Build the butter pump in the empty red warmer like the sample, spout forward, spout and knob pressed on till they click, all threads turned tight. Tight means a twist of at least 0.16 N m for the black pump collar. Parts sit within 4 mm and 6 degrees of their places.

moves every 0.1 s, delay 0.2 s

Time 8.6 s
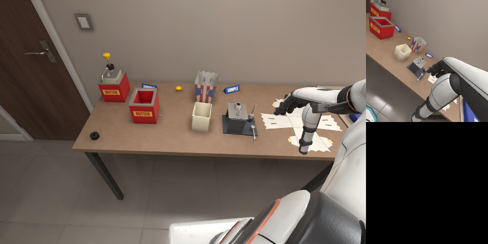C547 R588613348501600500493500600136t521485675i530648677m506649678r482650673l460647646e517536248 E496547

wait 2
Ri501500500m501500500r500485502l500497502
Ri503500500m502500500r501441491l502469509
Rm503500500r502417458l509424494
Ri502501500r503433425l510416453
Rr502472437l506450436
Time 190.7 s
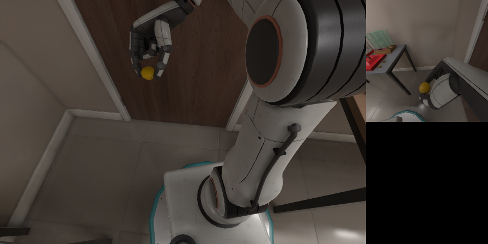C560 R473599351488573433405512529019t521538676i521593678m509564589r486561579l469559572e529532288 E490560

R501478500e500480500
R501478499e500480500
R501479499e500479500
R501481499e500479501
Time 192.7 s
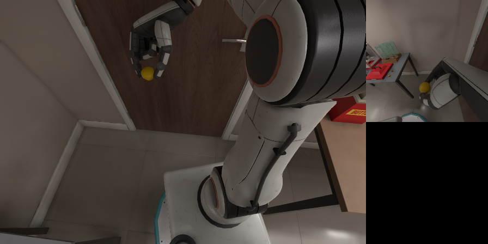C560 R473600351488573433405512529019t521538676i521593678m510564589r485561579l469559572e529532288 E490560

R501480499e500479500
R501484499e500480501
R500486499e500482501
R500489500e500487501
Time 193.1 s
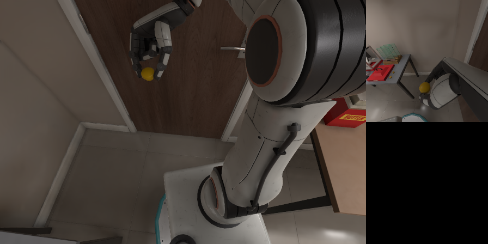C560 R473600351488573433405512529019t521538676i521593678m510564589r485561579l469559572e529531288 E490560

R501493500e500493500
R501496499t500511497i502488497
hold
hold
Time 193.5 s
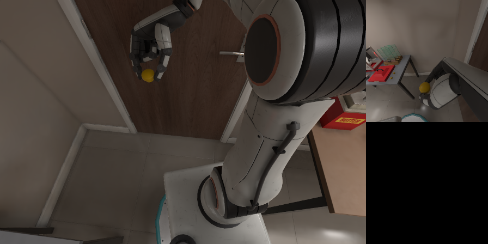C560 R473602351489573433405512529019t521538676i521593678m510564589r485561579l469559572e529531288 E490560

hold
B499500500
B494498497
B487494493
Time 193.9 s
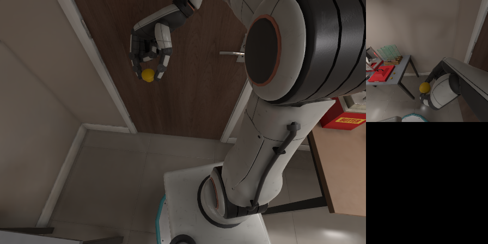C560 R473601351488573433405512529019t520538676i522593678m510564589r485561579l469559572e529531288 E490560

B478491489
B470488486
Rt503511498i502489498 B462485482
B456483478
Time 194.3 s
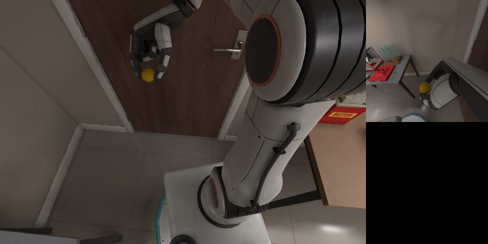C560 R473601350489573433405512529019t520538676i522593678m510564589r485561579l469559572e528531289 E490560

B450481475
B446479473
B442477472
B438476469
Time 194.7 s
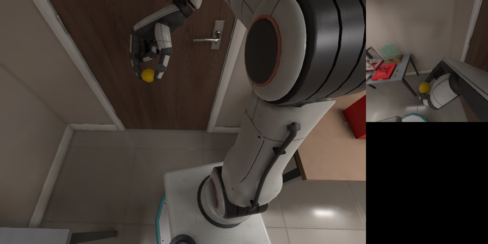C560 R473601350489573433405512529019t521538676i522593678m510564589r485561579l469559572e529531288 E490560

B437476469
B437476469
B435476468
B438477469
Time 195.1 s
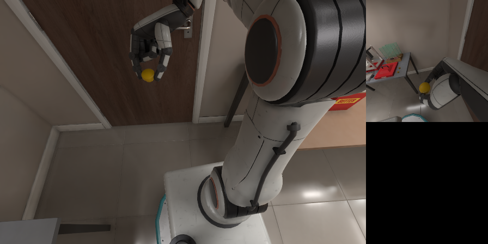C560 R473601351488573433405512529019t521538676i522593678m510564589r485561579l469559572e527531291 E490560

B441478471
B444478472
B450480475
B456483478
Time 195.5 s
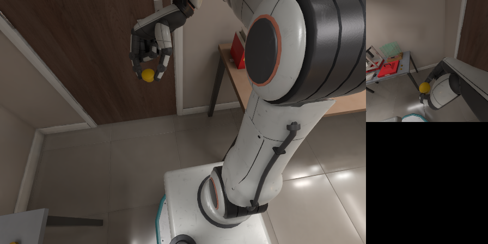C560 R473601351488573433405512529019t521538676i522593678m510564589r485561579l469559572e529531288 E490560

B462485481
B468488484
B475490488
B484493492
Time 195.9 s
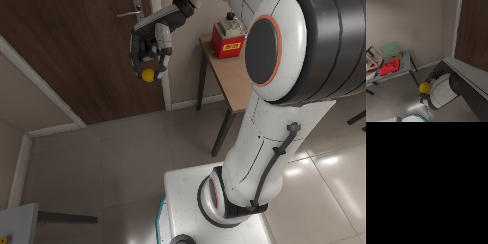C560 R473601351488573433405512530019t521538676i522593678m510564589r485561579l469559572e528531290 E490560

B493497496
B500497499
B504493501
B507485501
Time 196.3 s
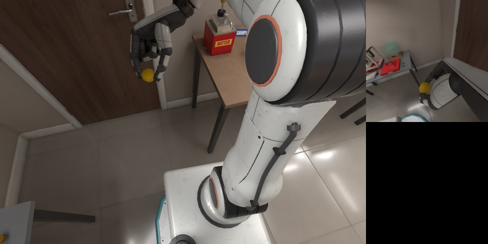C560 R473601351488574433405512530019t521538676i522593678m510564589r485561579l469559572e529531288 E490560

B509477500
B512470500
B515464500
B517459500
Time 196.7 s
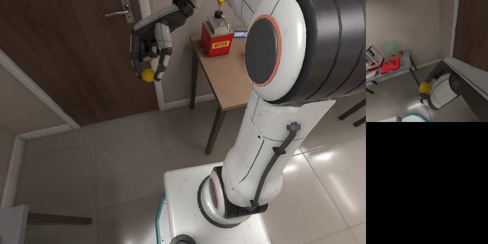C560 R473601351489573433405512529019t521538676i522593678m510564589r485561579l469559572e528531287 E490560

B519454500
B521449501
B523445501
B524441500
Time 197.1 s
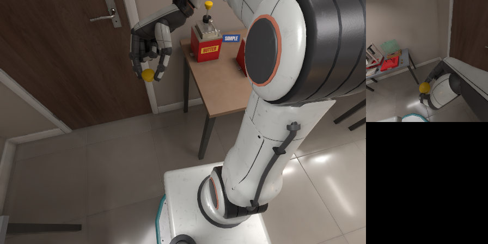C560 R473601351489573433405512529019t521538676i522593678m510564589r485561579l469559572e527531286 E490560

B526438500
B527436501
B527435501
B527435500
